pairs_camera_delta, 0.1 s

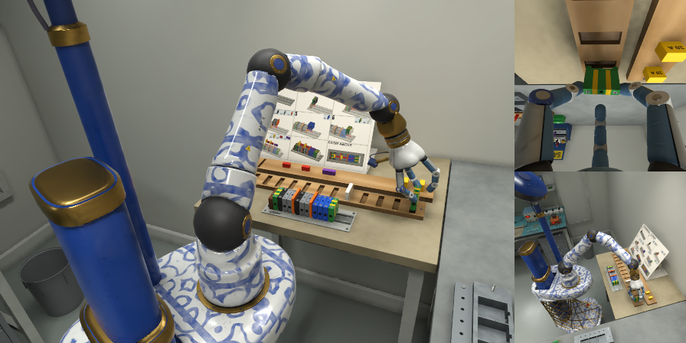R 441 50 1010, 49 83 26, 77 -55 33, 45, tips 0 -34 147, 29 22 146, -18 11 143. Base. Camera 675, -9 -85 -51

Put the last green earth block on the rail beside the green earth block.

position x=-24 y=-28 z=-18 grip=-17 thumb thumb_x=+0 thumb_y=+12 thumb_z=-4 index index_x=-12 index_y=-15 index_z=-5 middle middle_x=+2 middle_y=-1 middle_z=-1
